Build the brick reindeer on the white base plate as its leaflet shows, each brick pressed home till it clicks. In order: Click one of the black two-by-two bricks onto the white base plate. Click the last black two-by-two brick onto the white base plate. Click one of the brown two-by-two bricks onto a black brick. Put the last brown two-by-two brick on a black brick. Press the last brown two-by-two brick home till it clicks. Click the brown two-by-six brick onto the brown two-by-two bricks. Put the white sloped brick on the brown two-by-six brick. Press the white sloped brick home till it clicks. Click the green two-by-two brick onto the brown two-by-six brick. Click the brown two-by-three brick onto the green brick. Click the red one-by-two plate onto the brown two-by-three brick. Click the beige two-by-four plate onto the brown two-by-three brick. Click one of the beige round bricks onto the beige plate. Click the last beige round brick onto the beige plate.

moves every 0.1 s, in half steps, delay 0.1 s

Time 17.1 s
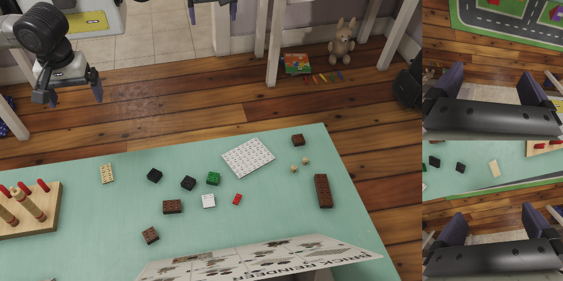C551 R419631390500600500401500488094e344603417 L498622453500600500401500488094e521582531

hold
B500502496
B500506487
B499511474
B499517461
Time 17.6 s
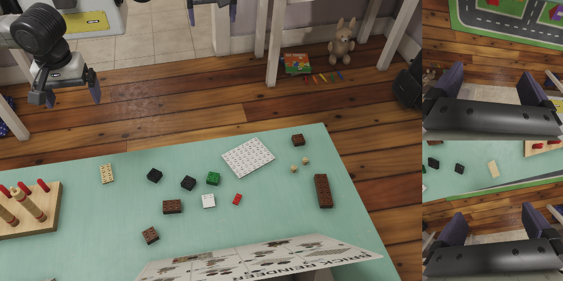C551 R418631389500600500400500491094e344603417 L497622451500600500400500490094e522582529

B499523449
B497527440
B495530432
B494533426
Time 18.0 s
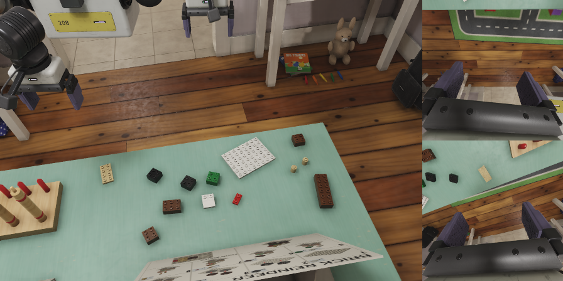C551 R407631387500600500400500506094e338603425 L495622435500600500400500506094e531582511

B492535422
B489535420
B487533421
B487530426
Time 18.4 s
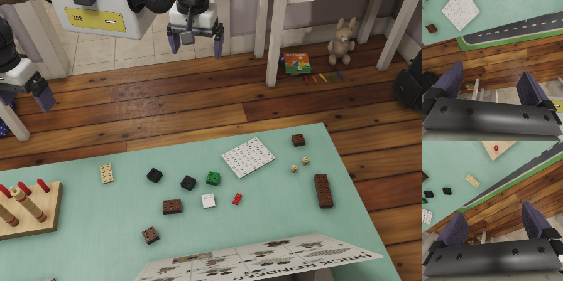C551 R390631389500600500404500528094e332603441 L487622416500600500404500528094e539582482

B486527432
B487523440
B488519449
B490514461
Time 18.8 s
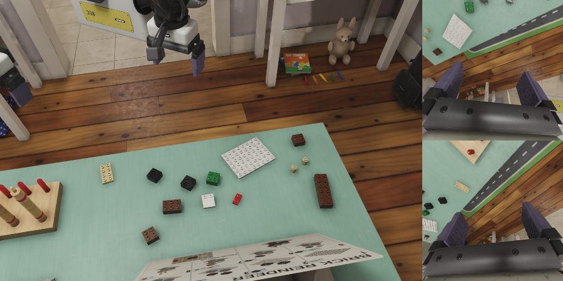C551 R377631396500600500411500546094e329603459 L477622405500600500411500546094e540582458

B493509474
B497504487
hold
hold
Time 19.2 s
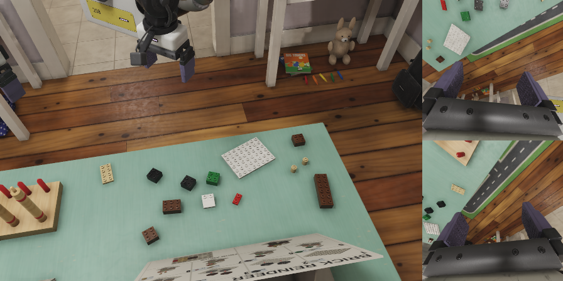C551 R372631400500600500415500552094e329603468 L473622402500600500414500552094e539582449

hold
hold
L503522492
L502546482
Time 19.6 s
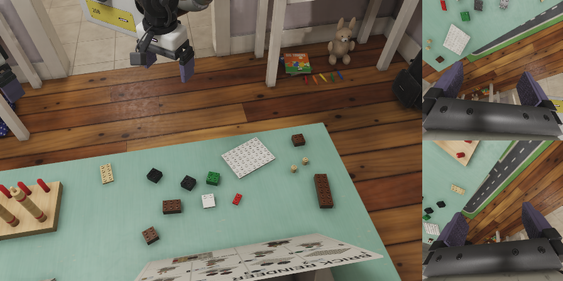C551 R372631400500600500414500552094e329603467 L473622402500600500414500552094e539582449

L503570470
L505586463500500500460
L508596461500500500460
L508598461500500500460
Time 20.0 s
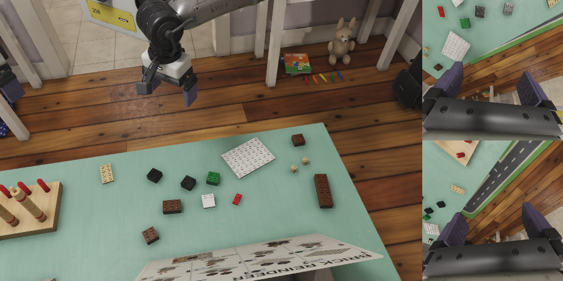C551 R372631400500600500414500552094e329603467 L474638395500600500414500552094e540588444

L507598459
L507598459499500501460
L507598459499500501467
L507598459
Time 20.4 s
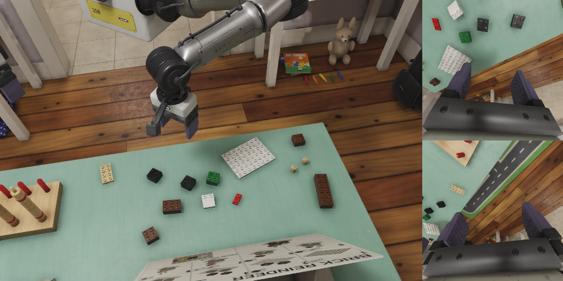C551 R372631400500600500414500552094e329603467 L475659387500600500414500552065e539598437

L507598459499498499500
L507598459
L506594462
L505590466
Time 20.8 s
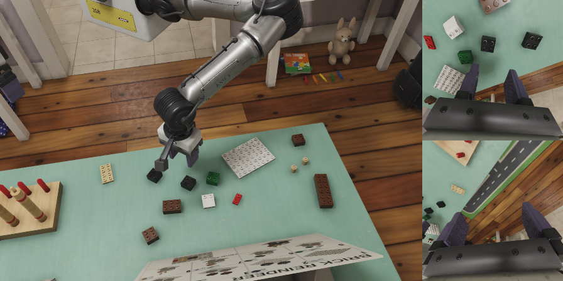C551 R372631400500600500414500552094e329603467 L477680379500600501414500551046e536604429

L503572476
L501552486
L500526494
hold
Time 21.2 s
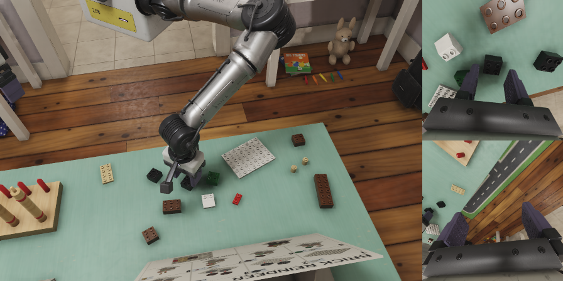C551 R372631400500600500414500552094e329603467 L477693375500600500414500551046e530606423

L500500500
hold
L499502499
L499514499
L499526496
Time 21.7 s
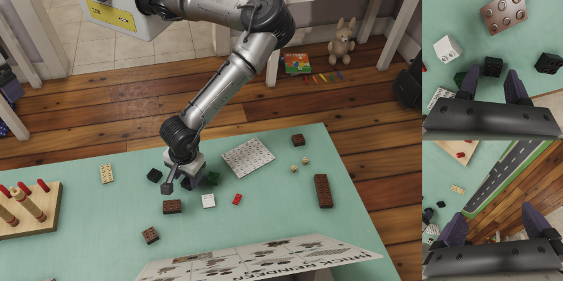C551 R372631400500600500414500552094e329603467 L477694374500600500414500551046e529606422

L499530499
L499526499
L500516500
hold
